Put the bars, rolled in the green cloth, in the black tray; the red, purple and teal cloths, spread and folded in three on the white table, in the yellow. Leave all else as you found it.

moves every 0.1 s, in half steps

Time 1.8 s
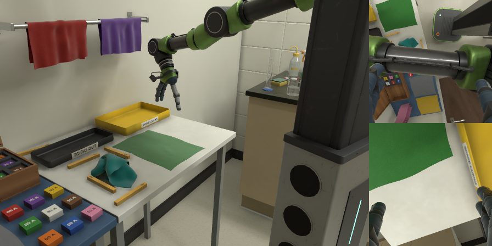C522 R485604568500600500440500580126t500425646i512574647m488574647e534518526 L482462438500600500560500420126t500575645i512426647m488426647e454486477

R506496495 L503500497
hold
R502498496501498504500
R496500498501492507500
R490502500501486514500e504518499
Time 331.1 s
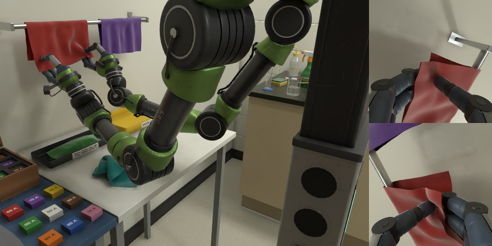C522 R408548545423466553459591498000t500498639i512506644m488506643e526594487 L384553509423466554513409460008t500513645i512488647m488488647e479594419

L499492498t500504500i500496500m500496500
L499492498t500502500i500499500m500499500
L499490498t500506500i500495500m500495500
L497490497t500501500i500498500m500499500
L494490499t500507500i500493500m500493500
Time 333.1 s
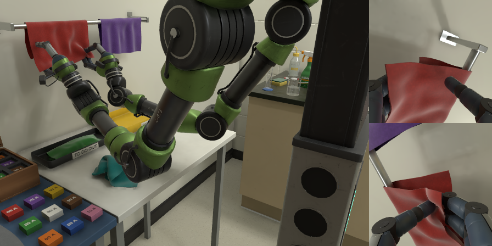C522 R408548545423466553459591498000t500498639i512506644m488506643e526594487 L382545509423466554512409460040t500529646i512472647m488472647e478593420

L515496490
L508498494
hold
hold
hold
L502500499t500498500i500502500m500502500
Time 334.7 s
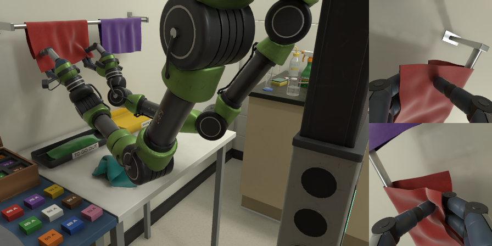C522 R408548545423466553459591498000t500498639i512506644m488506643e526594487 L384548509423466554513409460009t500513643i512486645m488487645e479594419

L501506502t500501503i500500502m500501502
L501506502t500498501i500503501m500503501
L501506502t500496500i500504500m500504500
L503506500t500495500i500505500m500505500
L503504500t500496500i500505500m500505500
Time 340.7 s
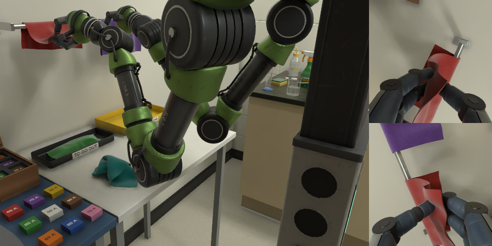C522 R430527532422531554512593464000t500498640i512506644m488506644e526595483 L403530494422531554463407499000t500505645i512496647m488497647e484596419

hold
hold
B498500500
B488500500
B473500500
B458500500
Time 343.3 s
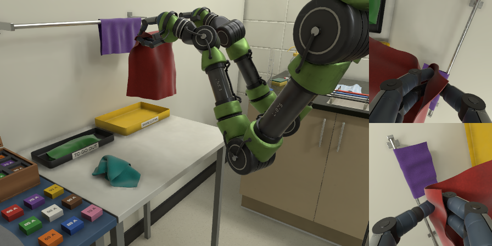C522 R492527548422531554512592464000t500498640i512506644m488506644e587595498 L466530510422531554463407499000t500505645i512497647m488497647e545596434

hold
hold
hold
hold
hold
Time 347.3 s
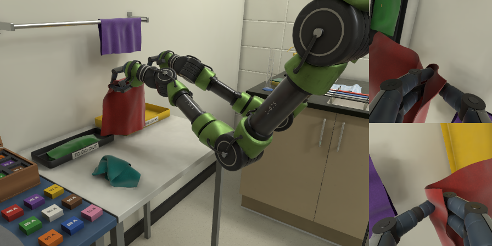C522 R463572566427546551525587458000t500498640i512506644m488506644e585592504 L437575528427545551452413509000t500505645i512497647m488497647e538593435

R524536485495498491500 L523536484492500491500
R527540483494498489500 L526540481491500489500
R530544480494498487500 L529542479491502489500
R537548475493500485500i500484492 L534546475490502490500
R543552473493500485500 L538550471488502489500
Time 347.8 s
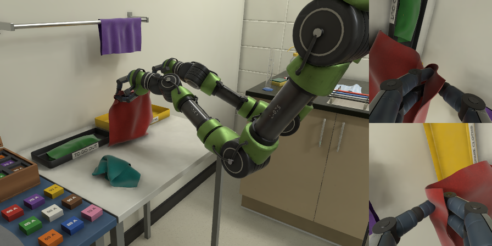C522 R469582562431554548533583455000t500498640i512506644m488506644e590596501 L442585524431554548446417515000t500505645i512497647m488498647e542596431

R549554468493498485500 L543552467487502487500
R553556467492498484500 L548554464487502485500
R556556464490498482500 L551554461487502485500
R559558465489498480500 L552554460486502483500
R561558463489498480500 L552554460485502484500
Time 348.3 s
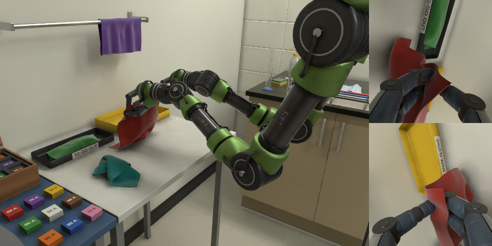C522 R480594555438565543544575450000t500498640i512506644m488506644e600601497 L453597517438565544438425523000t500505645i512497646m488498647e549601423

R561558463489498480500 L551554461485502484500
R556556464489498480500 L549552462486502483500
R555552466489498480500 L548550464486500483500
R552550468489498480500i500484492 L545548463485502481500
R550550469489498480500 L542546466485502481500
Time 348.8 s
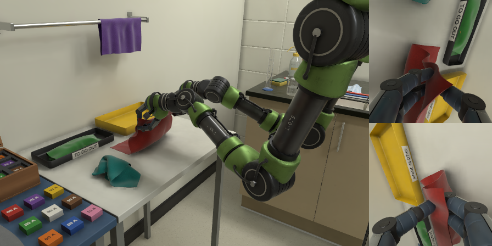C522 R492607547447576537554564446000t500498640i512506644m488506644e609604494 L464608509447576537430436532000t500505645i512497646m488498647e554604417

R547548469488498479500 L542544469485502481500
R548548471488498479500 L542542469485502481500
R548546471487498477500 L542542469484502480500
R548544471487496477500 L540542470484502480500
R546542470487496477500t500517489 L540540470484502480500
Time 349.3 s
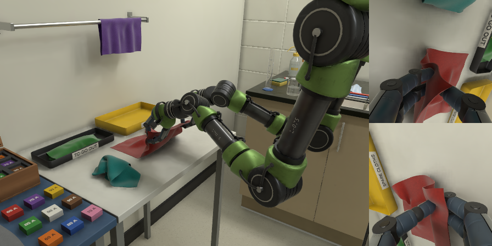C522 R502618540459587528564549441000t500498640i512506643m488506644e615605492 L473618503459587529422451539000t500505645i512497646m488498647e557605413

R544542472487496477500 L540540470484504480500
R543540473488498479500 L538536471484504480500
R543536473486498480500 L536534471484502480500
R541532474486498480500 L536532471485502481500
R541530477486498480500 L535528474485500481500
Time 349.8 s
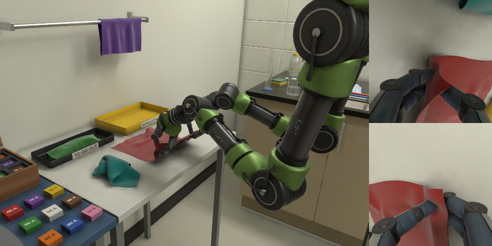C522 R511627534473594519572533439000t500498640i512506643m488506644e618606491 L481627497473595519417467546000t500505645i512497646m488498647e559605411

R539528476488500479500 L537526472486500480500
R539526476488500479500 L537524472486500480500
R538524474486500480500 L536522471486500480500
R538520477486500480500 L534520475486500480500
R530516480489500483500 L529514479487500485500
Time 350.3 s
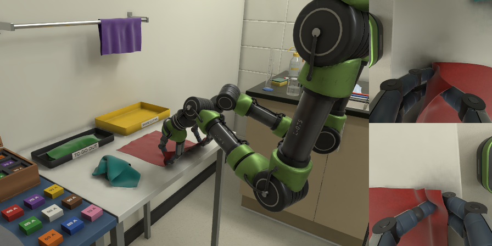C522 R519633528487599509576516437000t500498640i512506643m488506644e619606490 L490632491487599509414484549000t500505645i512497646m488498647e560606410

R524510485491500486500 L521510485490500488500
L512506490
hold
hold
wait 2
R503500500t500513493i500488494m500486493 Lt500472482i500521488m500522487
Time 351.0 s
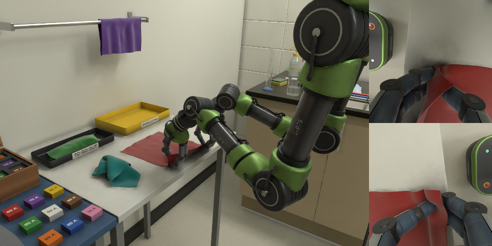C522 R522634526493600505577509437000t500498640i512506643m488506644e619606490 L493634489493600505414491550000t500505645i512497646m488498647e560606411

R504500499499500498500t500510495i500490496m500489495 L502502496499500498500t500484491i500511494m500512494
Rt500505498i500494498m500493497 L503502495t500503498i500495499m500495499
R505498496497500497500t500494503i500503501m500502501 L505500493497500497500t500503500i500495500m500495500
R506498495t500487505i500509503m500508502 L506500495497498497500t500512500i500487500m500486500
R508498494497502497500t500485505i500510502m500509502 L509498495497498497500t500508501i500492501m500492500
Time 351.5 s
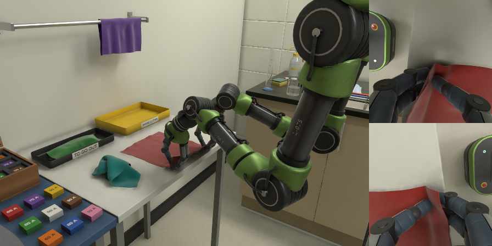C522 R523634525495600504577507437003t500491644i512510646m488510646e619606491 L493634489494600503413493549006t500512645i512489646m488489647e560606411

R508498494t500485504i500511502m500511502 L510498497t500512500i500489500m500488499
R506498495499500498500t500493501i500505501m500506501 L509498495499500498500t500504500i500496500m500496500
R506498495t500495500i500505500m500507500 L509498495t500506500i500493500m500494500
R506500495i500504500m500506500 L509500495t500504500m500496500
R506500495t500496500i500505500m500507500 L511500494t500506500i500494500m500494500
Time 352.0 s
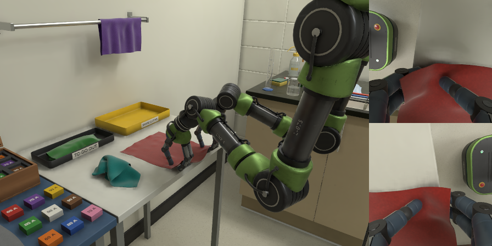C522 R524634524496600503577505436024t500479645i512519646m488521646e619606490 L495634488495600503413495549025t500522645i512480646m488480646e560606410

R506500495501500502500t500496500i500504500 L511500494t500504500
R506500495503500503500t500496500i500504500 L511500494t500506500i500494500m500494500
R506500495t500496500i500504500m500502500 L509500495t500504500
R506502495503500503500t500497500i500504500m500502500 L511500494501500502500t500506500i500493500m500494500
R506502495501500504500t500496500i500504500m500503500 L511500494
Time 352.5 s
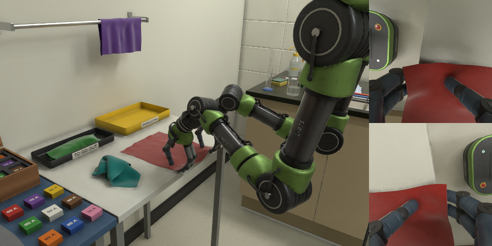C522 R525635524494600505577508436035t500474646i512525647m488525647e622607490 L497634487495600503413494549040t500529645i512472646m488472646e561606409

R506500495502500506500i500503500m500503500 L511500494t500506500i500494500m500493500
R506498495504500505500t500497500i500503500m500503500 L509500495503500503500m500495500
R506500495506500508500t500498500 L509500495505500506500
R506500495509500511500t500497500i500503500m500503500 L509500492509500511500i500498500
R508500494512500518500 L509500492512500518500t500501500
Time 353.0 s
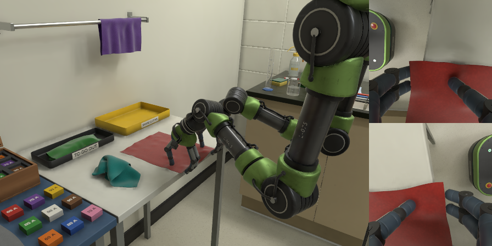C522 R526635523488599509576515437043t500469646i512529647m488529647e626607488 L499635486491599507414489549049t500534645i512467646m488467646e564607405

R508498494516500523500t500497500i500503500m500503500 L511500491516500523500
R511498494516500526500 L512500493520500528500
R509500495516500523500t500497500i500503500m500503500 L512500493520500528500t500501500i500499500m500499500
R506500495514500520500t500498500 L508500494517500524500
R505500496510500515500 L506500495512500518500
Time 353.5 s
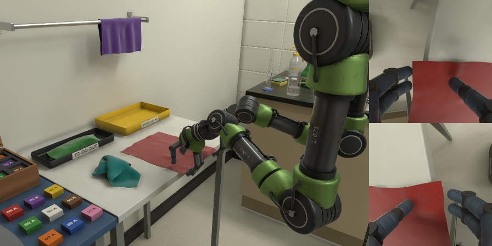C522 R527635522472594520572534440049t500466646i512533647m488533647e638607486 L500635485472594519418466546051t500535645i512466646m488466646e571607393

R503500497506500511500 L503500497
R502500499
hold
hold
hold
R502504499 L502506499
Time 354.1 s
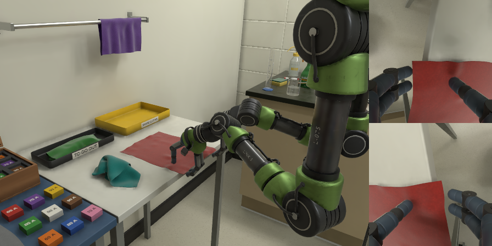C522 R527635522469593521571538440050t500466646i512533647m488533647e640607486 L500635485469593521419463545051t500535645i512466646m488466646e573607391

R502512499 L503512500
R500518497 L503518500
R500518497t500498500i500502500m500502500 L503516503t500503500i500497500m500497500
R499510498 L500512503
R500504500499500498500t500496500i500504500m500504500 L498504504499500498500t500504500i500496500m500496500
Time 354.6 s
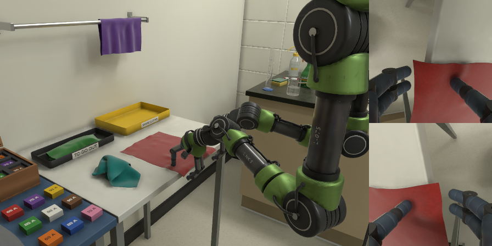C522 R527638522469593521571537440053t500465646i512534647m488534647e641607485 L500638485469593521419463545056t500537645i512464646m488464646e573607391

R497500503497500497500i500503500m500503500 L495500504497500497500t500504500i500496500m500496500
R497500503496500495500t500496500i500504500m500504500 L494498505496500495500t500504500i500496500m500496500
R493498504496500493500t500497500 L492500506495500494500t500504500i500496500m500495500
R493498504496500493500t500495500i500504500m500504500 L492498506495502491500t500504500i500496500
R493498504495500494500 L492498506495500491500t500505500i500495500m500495500
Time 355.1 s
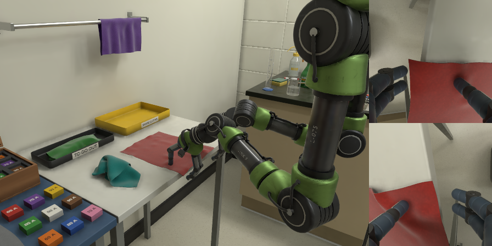C522 R526638523473594519573533439063t500459645i512539647m488539647e637607486 L499638487474595518417468547067t500543645i512459646m488459646e571607394

R495498504495500494500t500494500i500504500m500504500 L494498505495500494500
R497498503 L495498504496500495500t500506500i500495500m500495500
R498498501 L497498503497500497500i500497500m500497500
R500494500501500502500t500501500 L500494500500500500500
R502490499504500505500t500500499i500499500m500499500 L502490499503500503500t500499500i500500501m500500501
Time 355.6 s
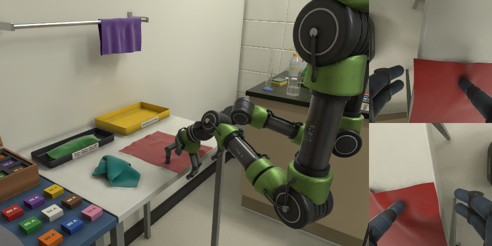C522 R525638523475595517573531439070t500455645i512542647m488542647e635607486 L498638487476596516417471547077t500549645i512454646m488454646e569607397

R502486499508500509500t500504500i500497500m500497500 L503486497505500506500
R503486497507500512500i500498500m500498500 L503484497508500509500t500496500i500503500m500503500
R503490497509500514500t500505500i500497500m500497500 L505488496507500512500
R505496496507500512500t500510499i500492499m500492499 L506494495507500512500t500489499i500509499m500509499
R505500496509500511500t500503500i500498500m500498500 L508500494507500512500t500497500i500501500m500502500
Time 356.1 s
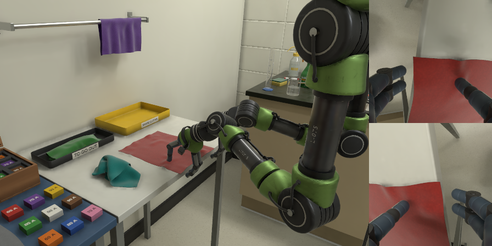C522 R525636523467592523570540441056t500463645i512536646m488536646e639607486 L498635487469593521419463545065t500541645i512459646m488459646e571607394

R505500496508500509500t500508499i500493499m500493499 L509500492507500512500t500488499i500509499m500509499
R505500496506500511500t500499500i500501500m500501500 L509500492510500512500t500499500i500502500m500502500
R507500496506500511500t500500501i500500501m500499500 L509500492510500512500t500493500i500506500m500506500
R507500496505500509500i500501501 L511502491509500511500t500500501i500502501m500502501
R507500496505500506500 L511500494506500511500t500494500i500505500m500504500
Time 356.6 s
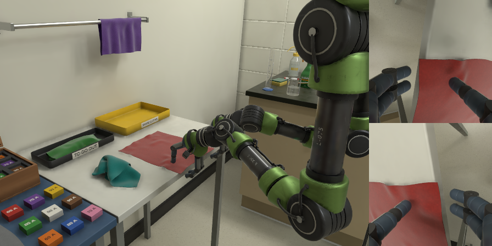C522 R526636523461588527567548443055t500464646i512536647m488535646e644607485 L500636485462588527423453543053t500535645i512465647m488465646e574607388

R505500496504500505500t500505499i500496499m500497500 L509500495t500499500i500503500
R503500497t500502500i500498500m500498501 L506500495504500505500t500493499i500505499m500505499
R502500499503500503500t500506499i500495499m500496500 Lt500501500i500501500m500501500
R502500499501500502500t500499500i500499500m500499500
Rt500499500
